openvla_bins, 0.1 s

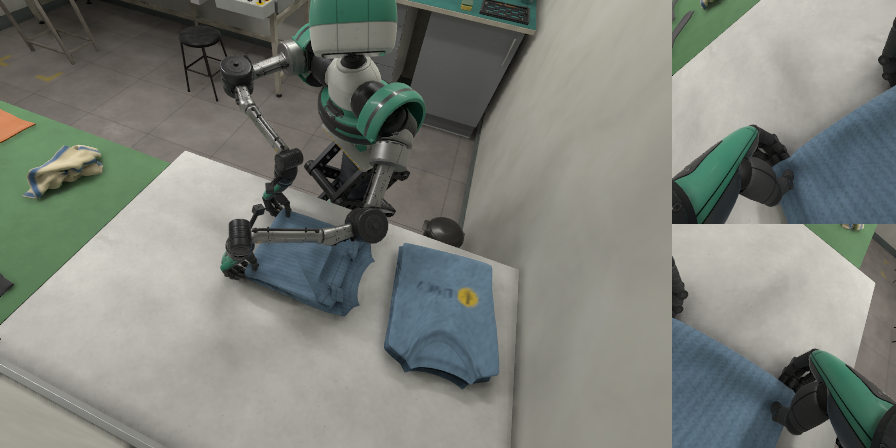R -177 -33 1036, 27 74 62, -89 -5 45, 28, tips 16 28 123, 21 70 125, 4 72 124, -13 70 122, -28 72 109. L -246 130 915, 33 61 72, 89 5 -45, 12, tips 16 -39 120, 21 -64 123, 4 -69 124, -13 -69 122, -27 -71 109. Base. Camera 856, 7 -58 -81

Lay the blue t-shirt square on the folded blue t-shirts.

129 128 128 128 128 128 0 128 133 126 128 125 127 128 126 128 128 127 128 128 127 128 128 129 128 128 128 128 35 128 128 128 128 128 128 128 130 128 128 130 128 128 130 128 128 128 128
